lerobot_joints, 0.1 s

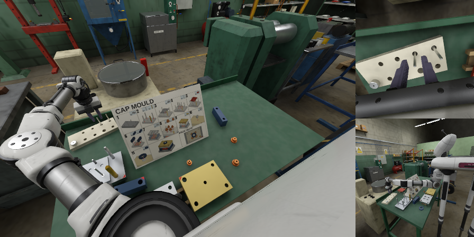R joints -41 95 99 55 -99 -86 -20, 891 166 80, 0 0 -100, 12 -99 0, 28. Torso joints 675. Base. Head -26 47. Camera 242 -35 606, 62 -30 -73, -43 -90 0
{"j1.pos": -41.4, "j2.pos": 95.4, "j3.pos": 98.9, "j4.pos": 55.1, "j5.pos": -99.4, "j6.pos": -85.8, "j7.pos": -19.5, "grip.pos": 25, "t1.pos": 674.5, "forward.pos": 0.0, "left.pos": 0.0, "turn_left.pos": 0.0, "pan.pos": -25.7, "tilt.pos": 46.8}

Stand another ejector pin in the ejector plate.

{"j1.pos": -41.6, "j2.pos": 95.0, "j3.pos": 101.2, "j4.pos": 55.7, "j5.pos": -100.5, "j6.pos": -83.2, "j7.pos": -19.6, "grip.pos": 0, "t1.pos": 673.6, "forward.pos": 0.0, "left.pos": 0.0, "turn_left.pos": 0.0, "pan.pos": -25.7, "tilt.pos": 46.8}
